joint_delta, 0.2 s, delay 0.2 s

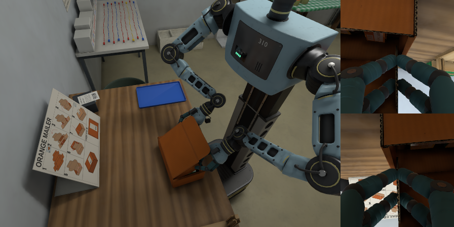R joints 53 19 -118 113 -3 -103 39, 358 -59 122, 76 -15 -63, 24 97 6, 0, tips 18 -6 130, 19 7 131, -19 8 130, -19 -5 130. L joints 58 50 -121 123 -20 -68 24, 395 147 120, 76 -13 -64, 12 99 -6, 0, tips 19 5 130, 19 -7 130, -19 -7 131, -19 6 130. Torso joints 852. Base. Camera 680 408 897, -31 -57 -76, -88 48 0

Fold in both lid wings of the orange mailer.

R487483475478466485511501t500521488i500468477m500468477r500530478 L473496489483429489526500t500478486i500532477m500534474r500469477 B500500500
